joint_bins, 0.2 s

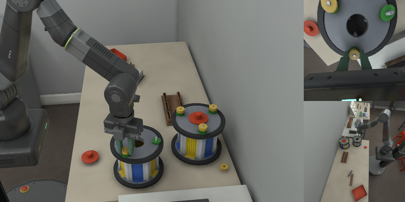R joints 20 39 86 0 55 92, 503 -233 163, 0 0 -100, 92 -38 0, 26. Torso joints 445. Base. Camera 545 -994 903, 5 81 -59, 100 -7 -2

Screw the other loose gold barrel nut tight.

128 128 128 128 128 136 0 128 128 128 128
